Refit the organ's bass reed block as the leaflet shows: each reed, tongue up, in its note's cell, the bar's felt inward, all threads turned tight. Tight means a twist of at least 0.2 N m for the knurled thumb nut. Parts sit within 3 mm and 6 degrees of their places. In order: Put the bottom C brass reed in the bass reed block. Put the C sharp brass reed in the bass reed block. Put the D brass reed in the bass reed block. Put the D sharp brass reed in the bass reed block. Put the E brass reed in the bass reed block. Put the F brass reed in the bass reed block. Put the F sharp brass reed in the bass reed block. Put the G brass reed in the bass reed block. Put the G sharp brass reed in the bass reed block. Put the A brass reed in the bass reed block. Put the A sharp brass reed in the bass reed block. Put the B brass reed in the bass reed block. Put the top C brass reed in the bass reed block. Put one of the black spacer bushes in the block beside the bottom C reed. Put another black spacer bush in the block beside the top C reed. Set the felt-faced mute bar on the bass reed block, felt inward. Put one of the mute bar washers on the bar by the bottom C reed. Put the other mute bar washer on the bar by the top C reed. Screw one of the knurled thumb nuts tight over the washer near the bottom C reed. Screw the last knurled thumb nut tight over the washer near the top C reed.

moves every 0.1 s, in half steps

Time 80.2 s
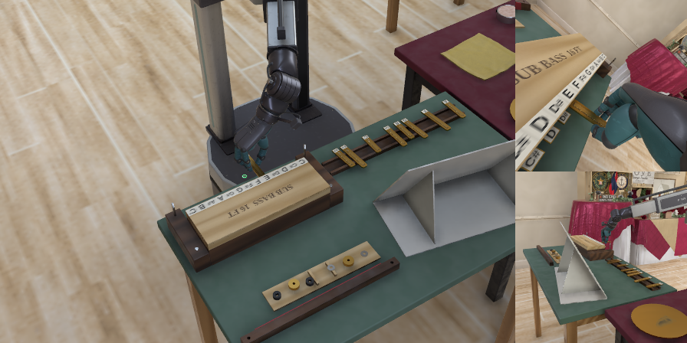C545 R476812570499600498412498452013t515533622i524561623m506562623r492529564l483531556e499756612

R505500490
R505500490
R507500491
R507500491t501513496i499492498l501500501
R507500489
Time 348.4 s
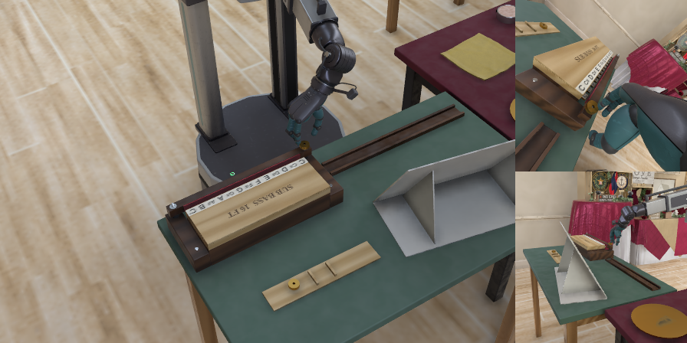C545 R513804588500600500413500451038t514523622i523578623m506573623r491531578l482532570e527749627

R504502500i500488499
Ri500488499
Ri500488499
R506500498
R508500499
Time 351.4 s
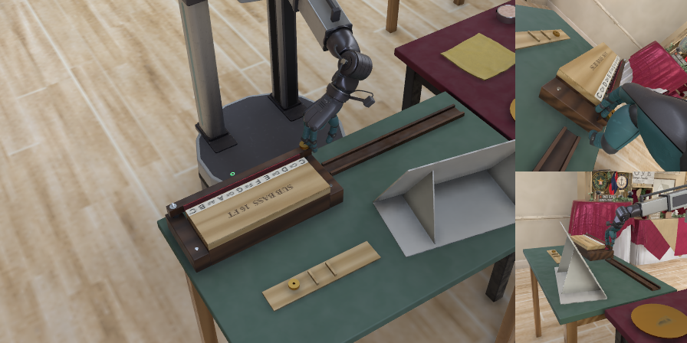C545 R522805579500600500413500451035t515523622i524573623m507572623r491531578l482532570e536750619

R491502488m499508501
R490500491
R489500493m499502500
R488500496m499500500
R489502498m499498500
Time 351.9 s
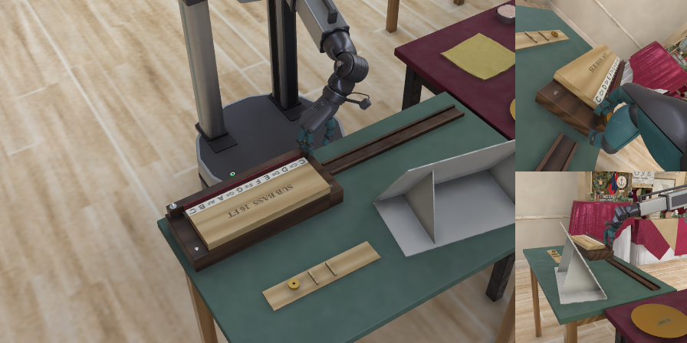C545 R519805577500600500413500451037t515523622i524573623m506578624r491531578l482532570e534750617

R489502498m500497500
R489500500m500497500
R489500504m499498499
R488500507m499498499
R490500508
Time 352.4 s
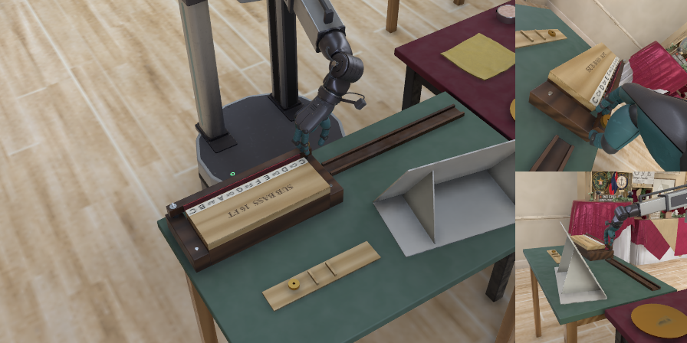C545 R516805578500600500413500451037t515523622i524573623m507576623r491531578l482532570e531750617

R493500509m499496499
R492500512m499495499
R492500512m498494499
R493500511m498492499
R496500512m499491499
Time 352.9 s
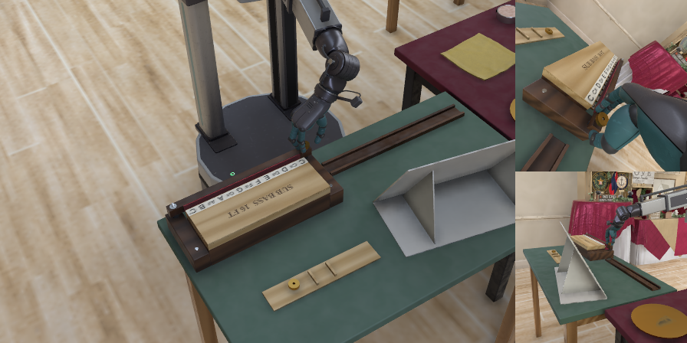C545 R514805580500600500413500451037t515523622i524573623m506577624r491531578l482532570e529750620

R496500512m499490498
R495500510m500490498
R496500512
R496500512i499498500m500491498
R498498511i499496500m500493498
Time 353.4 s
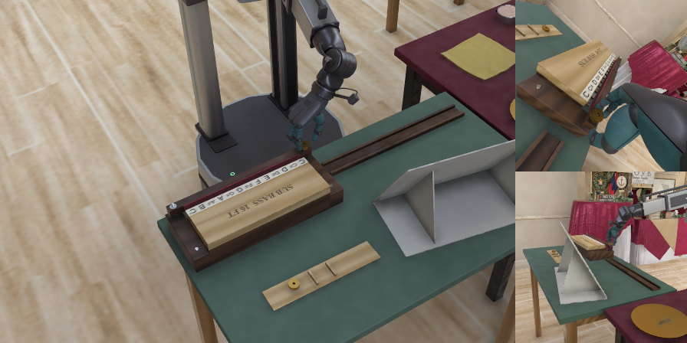C545 R513805583500600500413500451035t515523622i525577623m505569622r491531578l482532570e528750623

R500498511i498494499
R500500511i498492499m501498499
R501500513i498490499m501504501
R502500512i499489499m501506501
R505500513i499488499m500506501
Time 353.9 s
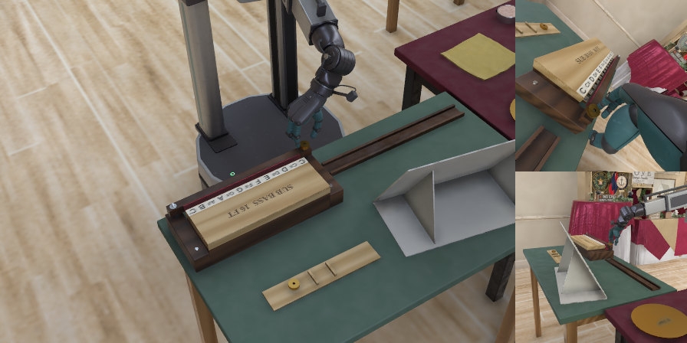C545 R512805586500600500413500451036t515523622i524578623m506570622r491531578l482532570e527749625

R507500512i498487499
R511500511i499486499
R514500508i499487498
R513500506i500486498
R511500502
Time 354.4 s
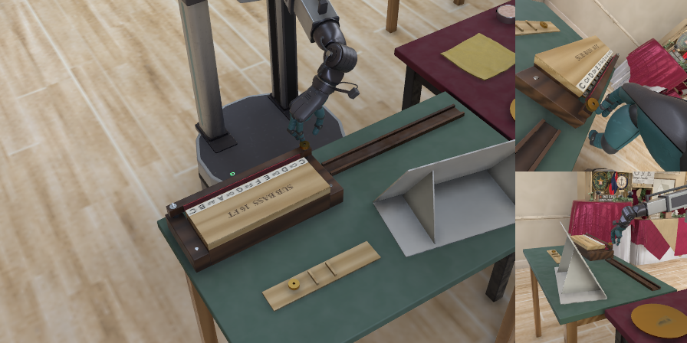C545 R514805589500600500412500452032t515523622i522566622m506573622r491531578l482532570e528749628

Ri501495499
Ri501500500
Ri501505501
Ri501506501
Ri501508502
Ri502510502
Ri502511502
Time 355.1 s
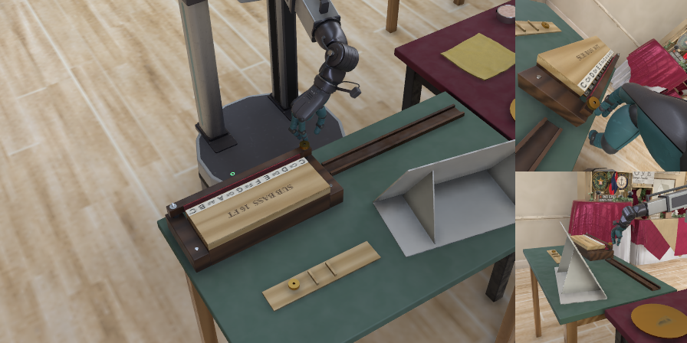C545 R515805589500600500413500451031t515523622i523565622m506573622r491531578l482532570e529749628

Ri502512501
Ri502513501
R498500494t500499500i502515501m500501500
R497492497t500495500i502521500m500504500
R495486498t500494500i503524500m500506500
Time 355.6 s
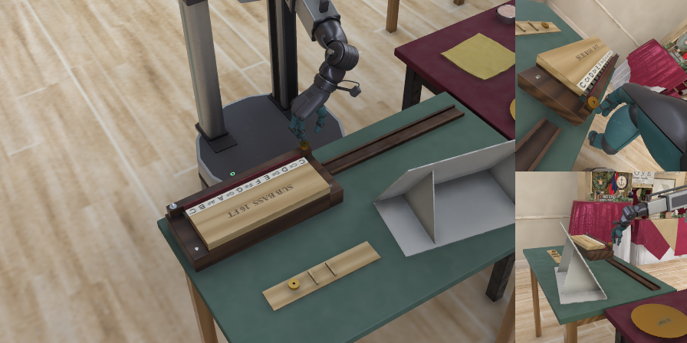C545 R515803590500600500413500451039t514521622i523574623m506575623r491531578l482532570e529749629

R496482495500498500500i503523499
R497484493500494500500i502515498
R498490490500486500500i499496500
R498496488500478500500i498489501
R497500486500470500500i499488501
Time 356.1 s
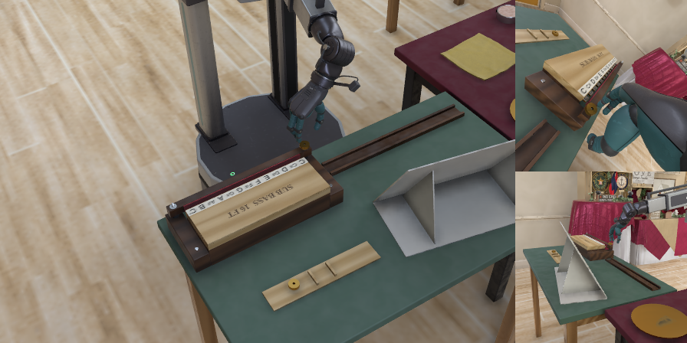C545 R514800587500600500420500440049t514517622i524583623m506579623r491531578l482532570e527746629

R495502482500466500500
R495502481500466500500i500497500
R495502481500466500500
R495500482499466498500
R495500482499466498500
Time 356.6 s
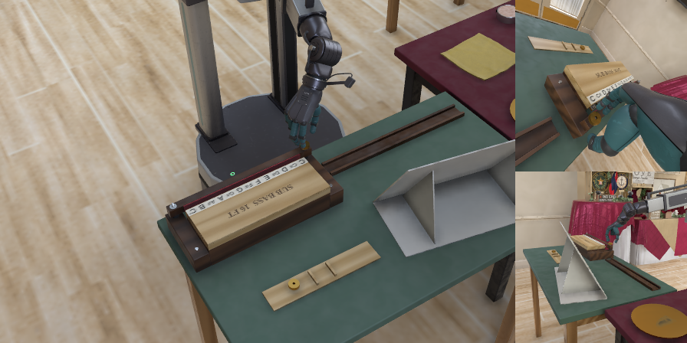C545 R513801583500600501441500420047t514517622i524578623m506579623r491531578l482532570e520746630

R495502481500466500500
R493502481500468500500
R496502484499472498500
R498502490499478498500
R497506493500486500500
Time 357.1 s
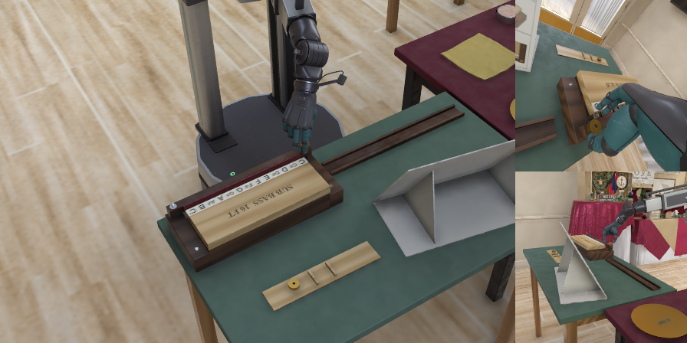C545 R512801579500600501466500406047t514517622i524578623m506579623r491531578l482532570e513746630

R498508494
R500512496500498500500
R501514497
R500514500
R500512500
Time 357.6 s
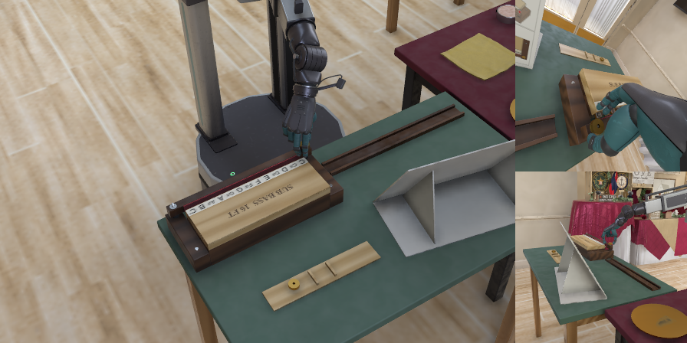C545 R511805578500600500468500405047t514517622i524578623m506579623r491531578l482532570e512748629

R500508500
hold
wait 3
Rt501507500i497493500m498491500
Rt503521501i498493501m497493502
Rt505530494i499485498m499485496
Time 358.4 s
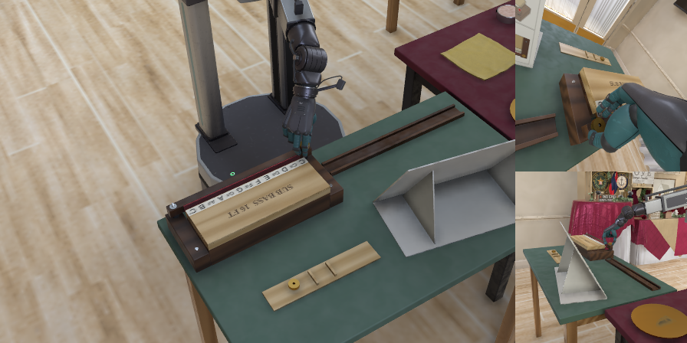C545 R511805578500600501468500405033t516524624i522572623m504572623r491531578l482532570e512749629

Rt506535487i500485497m500485495
Rt505534486i500485497m501485495
R497502493t502530487i499485495m500486493
Ri499486495
Ri498487495
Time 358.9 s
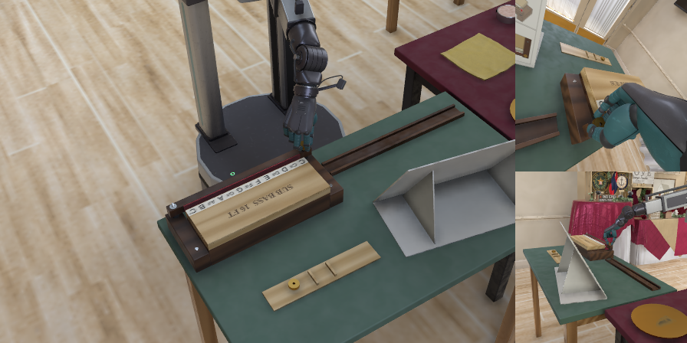C545 R512805579500600501468501405014t521530623i522557620m503560619r491531578l482532570e512749629

Rm502489495
Ri499490496m502490495
Rt499530487i499489496
Rm500490495
hold
R500500504498504501500
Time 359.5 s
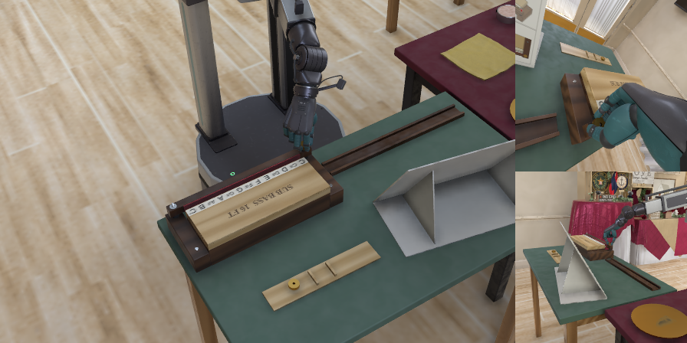C545 R512805579500600501468501405014t522530623i522557620m504561619r491531578l482532570e512749629

R501500513498506501500
R500500517500508500500
R501500519500510500500t499526488i499485494
R502500516501514502500t499523490i498482494m501484493
R501500513503520501500t499519491m502481491
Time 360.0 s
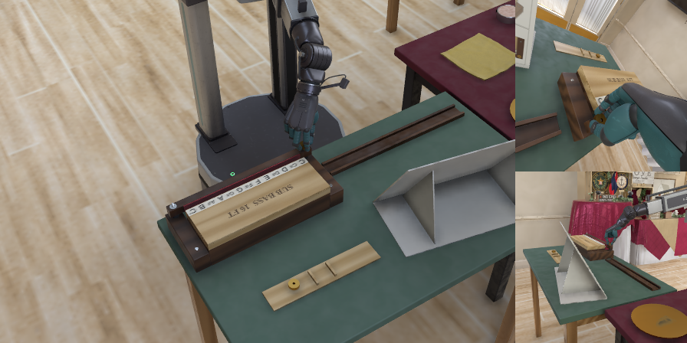C545 R513805581500600499459499409014t521538621i523566622m502569622r491531578l482532570e515749632

R499500509502526499500t499517492i497479493m502480491
R499500509502528499500t499522489i498481494m502482493
R502500510503530501500
R502502510501532502500
R501502508500532500500
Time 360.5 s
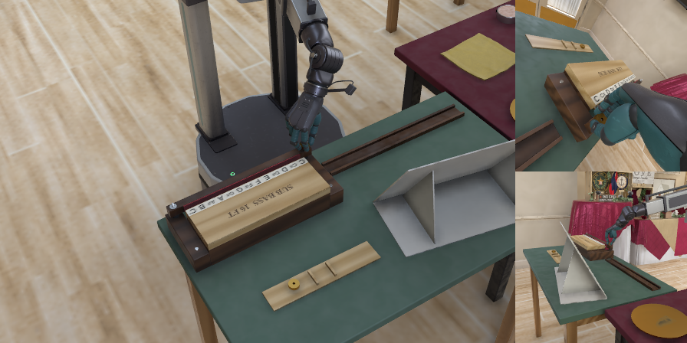C545 R513805581500600499437499422012t521540620i524565622m504571623r491531578l482532570e520749629

R499500509502532499500
R500502511502532499500
R500502511503530501500
R500502511503524501500
R500502511502518499500
